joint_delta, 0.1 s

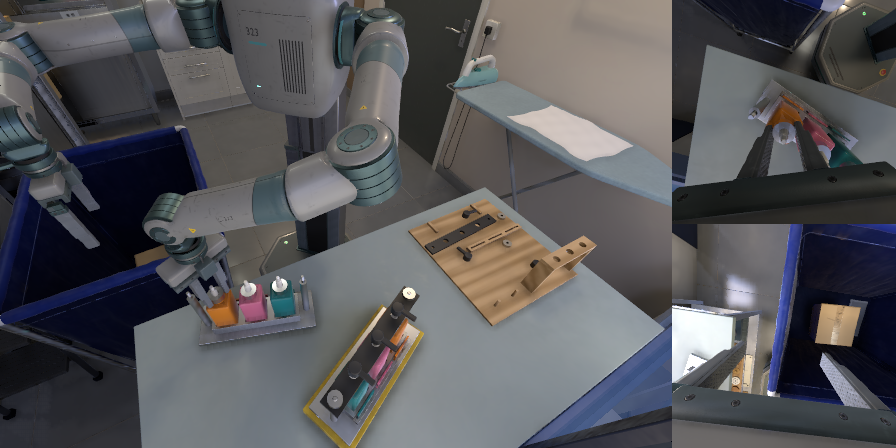R joints 84 57 -91 109 -96 85 -83, 565 -341 229, 0 0 -100, -70 -71 0, 128. L joints 86 14 -106 88 87 -73 -34, 610 13 151, -1 0 -100, -94 33 1, 36. Torso joints 859. Base. Camera 865 381 789, -64 -20 -74, -30 95 1

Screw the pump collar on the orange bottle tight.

L504500492501502509126496 B500500500
